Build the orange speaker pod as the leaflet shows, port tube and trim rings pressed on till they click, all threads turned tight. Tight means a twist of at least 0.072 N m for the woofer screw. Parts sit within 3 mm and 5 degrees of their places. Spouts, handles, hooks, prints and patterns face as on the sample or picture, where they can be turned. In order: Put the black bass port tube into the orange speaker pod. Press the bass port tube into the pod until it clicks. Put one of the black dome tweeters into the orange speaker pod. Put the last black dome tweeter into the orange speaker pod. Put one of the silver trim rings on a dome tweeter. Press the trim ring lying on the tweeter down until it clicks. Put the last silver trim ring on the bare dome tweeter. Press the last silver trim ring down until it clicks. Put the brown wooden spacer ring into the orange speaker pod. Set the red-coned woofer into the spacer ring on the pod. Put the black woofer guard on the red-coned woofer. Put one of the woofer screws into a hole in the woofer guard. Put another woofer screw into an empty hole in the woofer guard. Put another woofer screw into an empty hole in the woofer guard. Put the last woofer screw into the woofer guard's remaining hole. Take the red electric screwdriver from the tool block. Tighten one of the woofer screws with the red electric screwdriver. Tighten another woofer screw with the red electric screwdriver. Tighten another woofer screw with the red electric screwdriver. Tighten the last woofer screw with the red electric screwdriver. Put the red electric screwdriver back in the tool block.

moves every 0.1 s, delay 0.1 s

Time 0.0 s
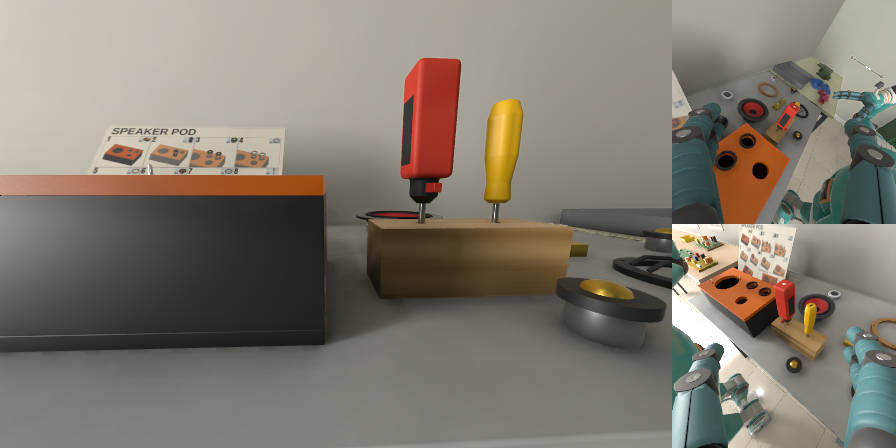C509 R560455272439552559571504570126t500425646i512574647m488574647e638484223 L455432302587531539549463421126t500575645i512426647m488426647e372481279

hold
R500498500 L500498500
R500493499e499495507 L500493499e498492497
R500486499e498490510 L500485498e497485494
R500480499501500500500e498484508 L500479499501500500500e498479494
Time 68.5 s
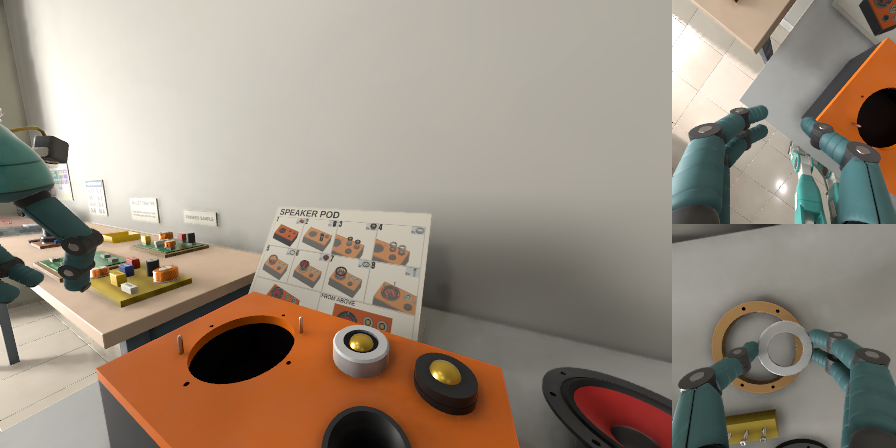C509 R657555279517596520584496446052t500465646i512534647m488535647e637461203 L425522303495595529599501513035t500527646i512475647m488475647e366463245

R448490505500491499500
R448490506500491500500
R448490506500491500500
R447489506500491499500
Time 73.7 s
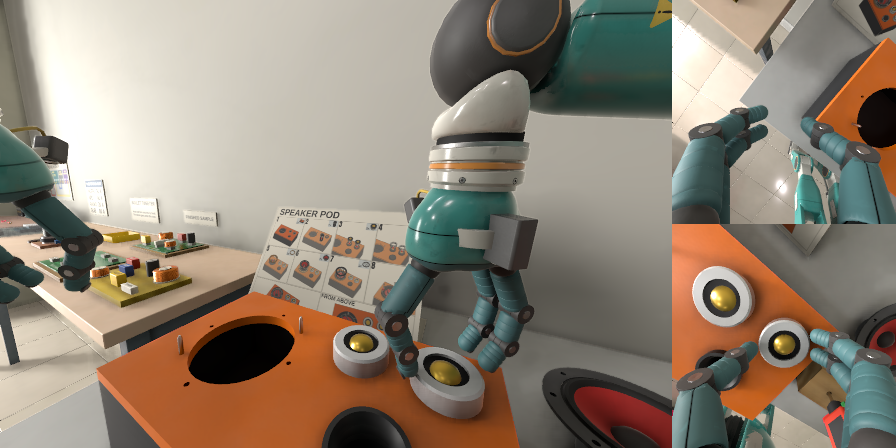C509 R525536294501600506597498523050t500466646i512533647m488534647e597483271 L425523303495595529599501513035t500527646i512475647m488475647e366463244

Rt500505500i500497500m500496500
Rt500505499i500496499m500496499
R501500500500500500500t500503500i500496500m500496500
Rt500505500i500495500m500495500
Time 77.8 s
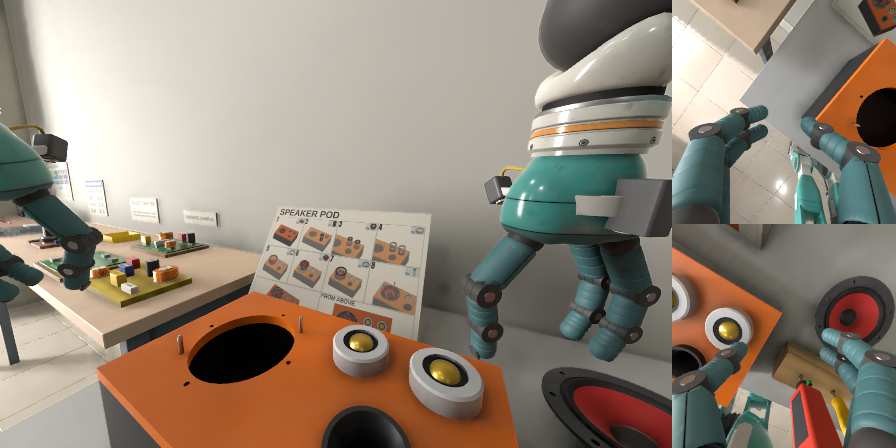C509 R546532292502599510600497507084t500449646i512550647m488550647e614479258 L425522303495595530599501513035t500527646i512475647m488475647e366463244

R550510493506512499500t500485500m500517499
R550511493506511499500t500491499i500509499
R550511493506511500500t500495499
R550510493505512500500t500497499i500501500
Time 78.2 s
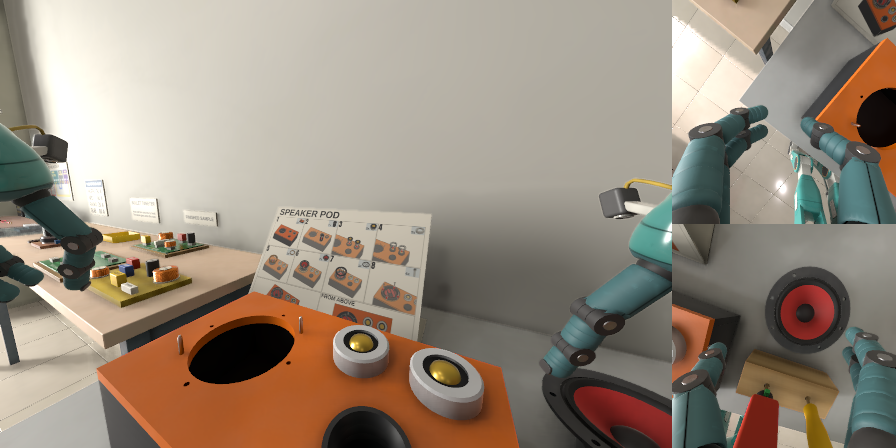C509 R568536289505598519599497489126t500428646i512573647m488573647e629476238 L425522303495595530599501513035t500527646i512475647m488475647e366463244

R550510493504512499500
R550511494503512499500
R550511494503511499500
R551510494502511499500
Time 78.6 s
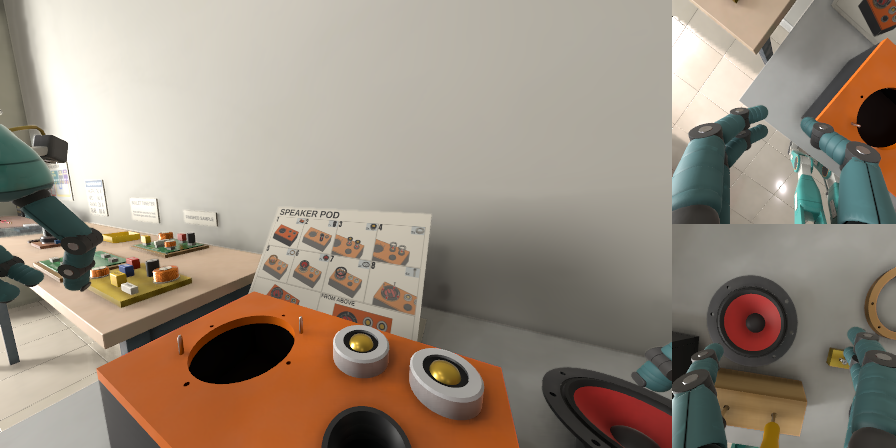C509 R590540286509597524596498472126t500425645i512574647m488574646e636469219 L425522303495595530599501513035t500527646i512475647m488475647e366463244

R551510494501512500500
R550510494501512500500
R550510494501512499500
R550510494500512499500
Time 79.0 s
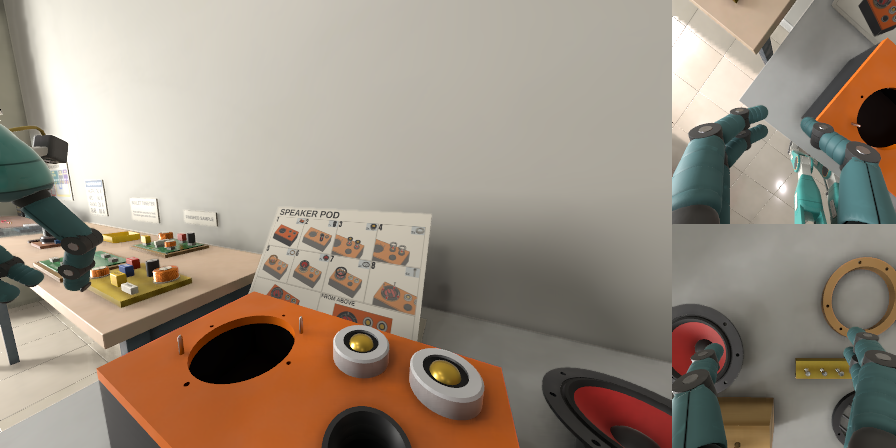C509 R613544283514596525590498456126t500425645i512574647m488574646e637462207 L425522303495595530599501513035t500527646i512475647m488475647e366463244

R550510494499511499500
R549510494500511499500
R546509494500511500500
R540508495500509500500
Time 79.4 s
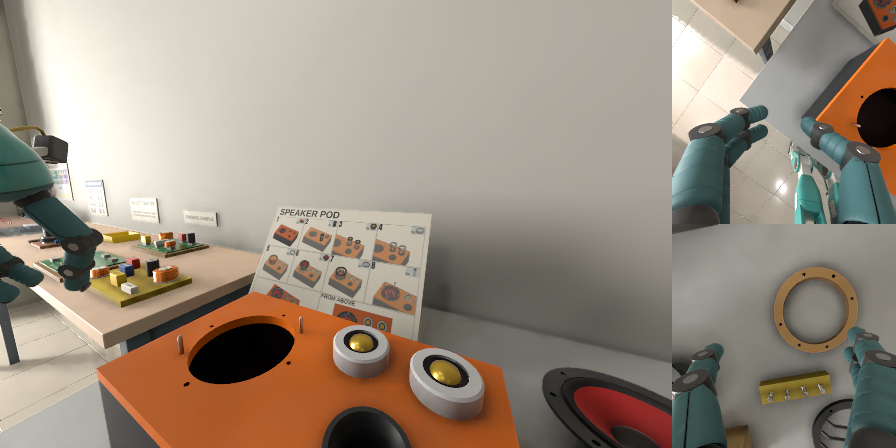C509 R634548280519596522581497441126t500425645i512574647m488574646e636458202 L425522303495595529599501513035t500527646i512475647m488475647e366463244

R528505497500507499500
R516503498500504499500
R506502499
R502501500
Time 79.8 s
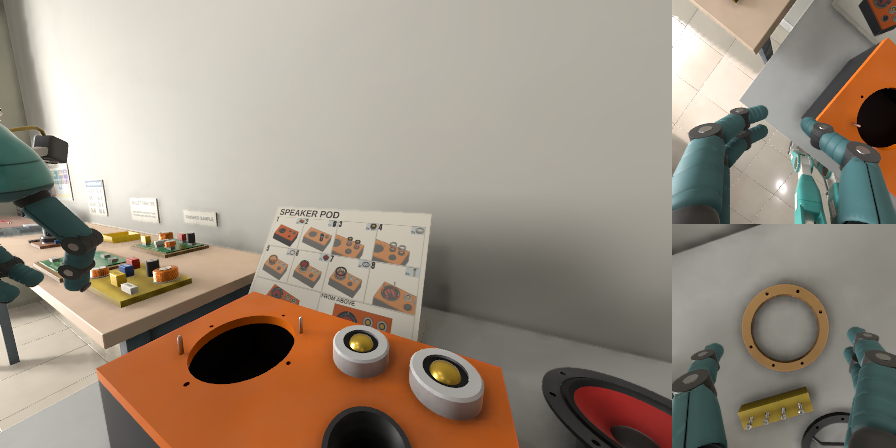C509 R647551279522596519574497433126t500425645i512574647m488574646e636459202 L425522303495595529599501513035t500527646i512475647m488475647e366463244

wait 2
Rt500499500i500501500m500501500
Rt500492496i500508496m500508496
Rt500483489i500518490m500518490
Rt500477483i500524484m500524484
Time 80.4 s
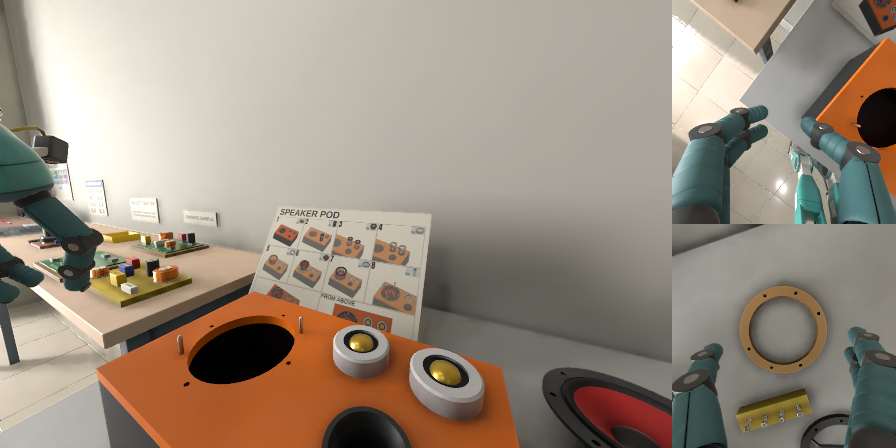C509 R648551279522596519574497433126t500423645i512576646m488576646e637459202 L425522303495595529599501513035t500527646i512475647m488475647e366463244

Rt500480484i500521485m500522485
hold
hold
Ri500503498
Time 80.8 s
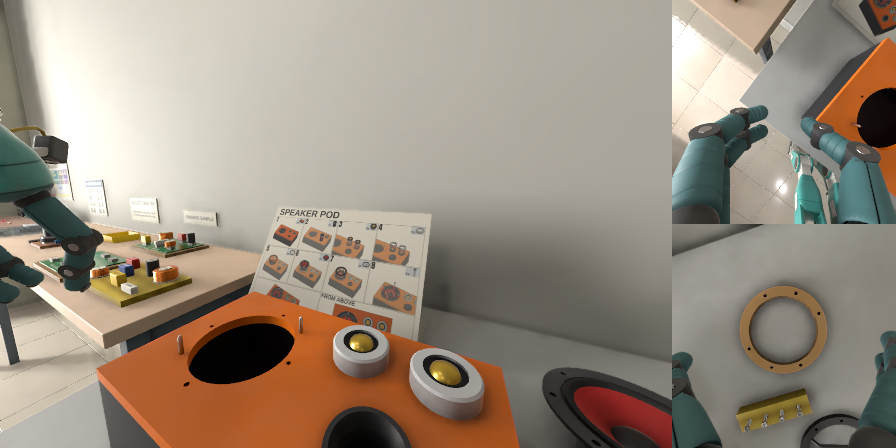C509 R648551279522596519574497433126t500400627i512600631m488600630e637459202 L425522303495595529599501513035t500527646i512475647m488475647e366463244

hold
R500501500499499501500t500505504i500494503m500494503
R501504501498497502500i500494504
R502508502495494503500t500505505m500494504
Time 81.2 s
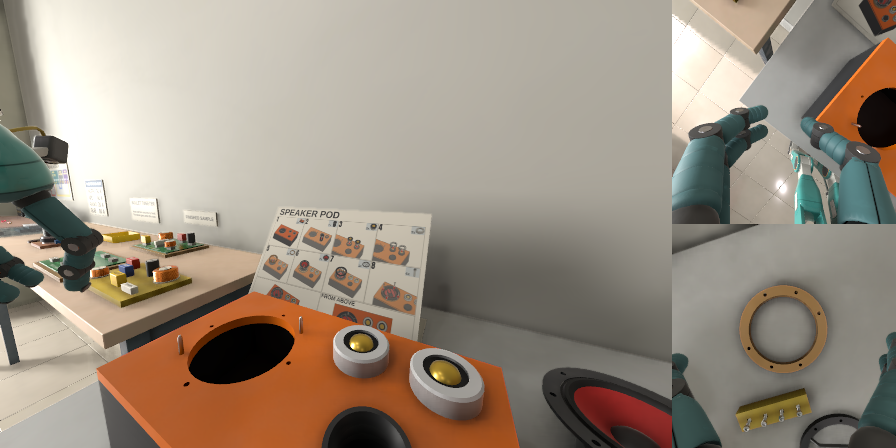C509 R648551279521596519575497434126t500400627i512599631m488599631e637459202 L425523303495595529599501513035t500527646i512475647m488475647e366463244

R503512503493491504500t500502501m500499501
R504514505492488506500t500508505i500493504m500494504e502514515
R505516505491487506500t500502502i500499501m500499501
R504517505491487506500t500507505i500495503m500494503
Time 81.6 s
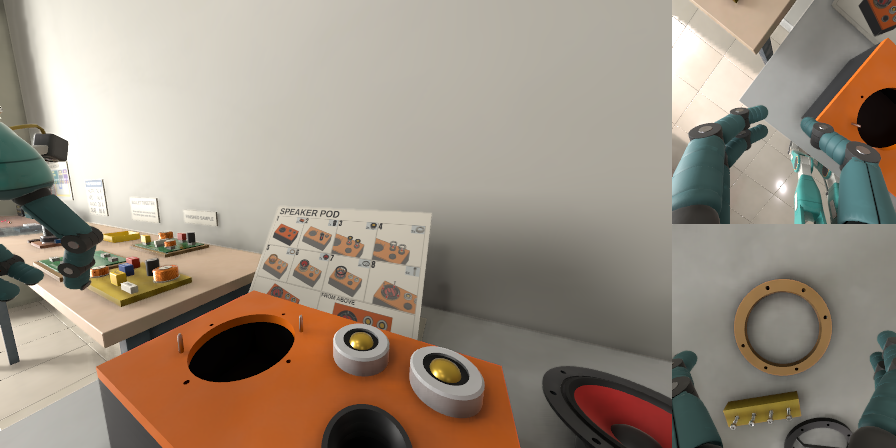C509 R649557280511599510584496446126t500406632i512594634m488593635e637463206 L425522303495596529599501513035t500527646i512475647m488475647e366462245

R505514505492488506500t500498499i500501499m500502498
R503519503493490505500
R501522502495494503500
R501521501497497502500
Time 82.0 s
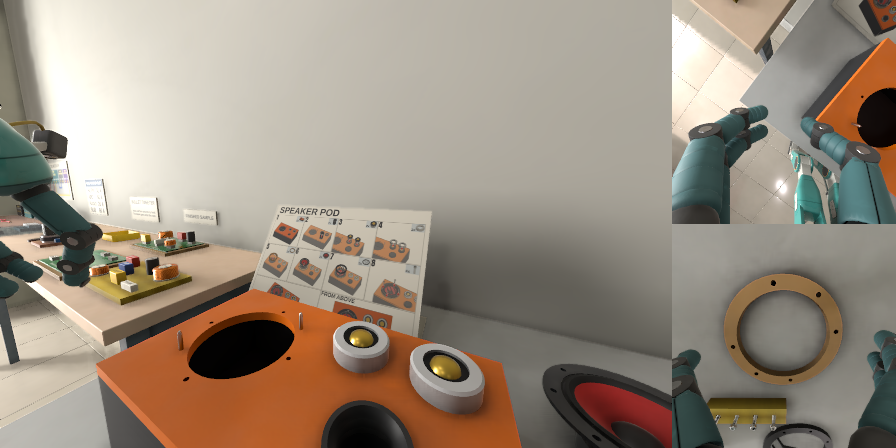C509 R650563281502600500592498460126t500406632i512594634m488593634e638472214 L425521303495595529599501513035t500527646i512475647m488475647e366462245

R501517500
R500511500
hold
hold
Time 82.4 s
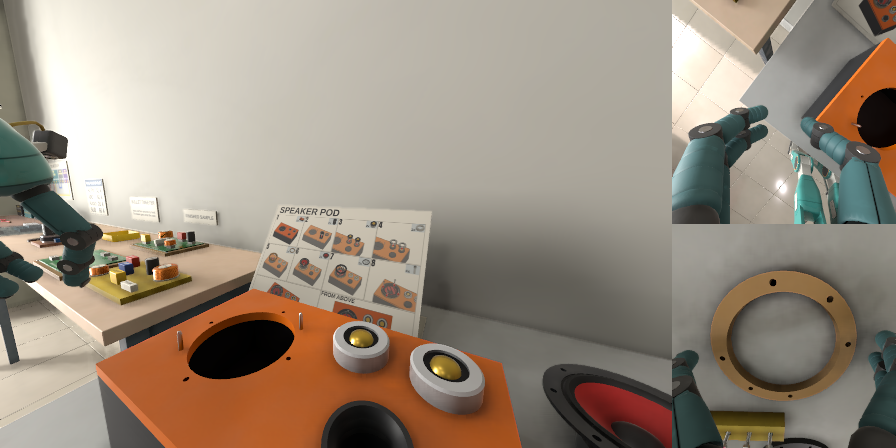C509 R650570282500600498592499462126t500406632i512594633m488593634e637477217 L425521303495595529599501513035t500527646i512475647m488475647e366462245

hold
Rt500506505i500492505m500492506
Rt500510509i500488509m500487509
Rt500511508i500488508m500488508
Rt500513508i500487508m500487508
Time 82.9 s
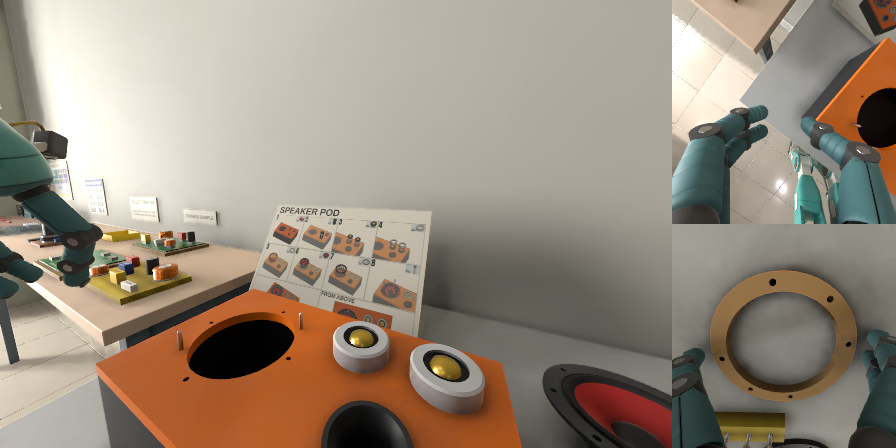C509 R650570281500600498592499462126t500411638i512587639m488586640e637477217 L425521303495595529599501513035t500527646i512475647m488475647e366462245

Rt500515507i500486507m500488506
Rt500508504i500499500m500501500
R500501500t500502501i500500499m500500499
Rt500505502i500497501m500497501
